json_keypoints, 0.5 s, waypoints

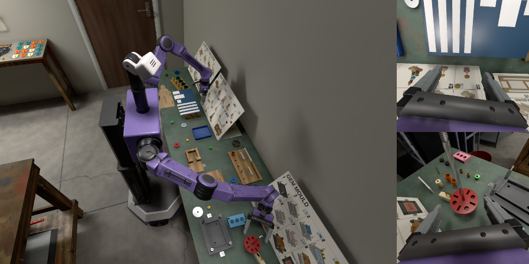R 536 -598 100, -40 -68 -62, -86 51 0, 94. L 438 399 121, -10 0 -99, 0 100 0, 94. Base. Camera 183 -778 1171, 13 62 -78, 99 -16 4
{"right": {"points": [584.0, -516.1, 173.6, 585.6, -626.6, 99.9, 487.3, -569.0, 99.5]}, "left": {"points": [450.4, 399.3, 240.4, 438.4, 456.4, 121.0, 438.3, 342.4, 121.0]}, "base": [0.0, 0.0, 0.000]}

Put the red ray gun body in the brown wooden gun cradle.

{"right": {"points": [564.9, -546.6, 146.4, 566.6, -657.1, 72.7, 468.2, -599.5, 72.2]}, "left": {"points": [450.2, 399.4, 240.5, 438.2, 456.4, 121.1, 438.1, 342.4, 121.1]}, "base": [0.2, 0.0, 0.000]}
